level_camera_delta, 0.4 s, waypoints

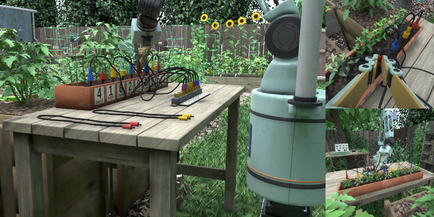R -110 75 1640, -17 70 69, 97 0 24, 11. Camera 228, 0 18 98, 100 -1 0

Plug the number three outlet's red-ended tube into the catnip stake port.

R499515502497500499489
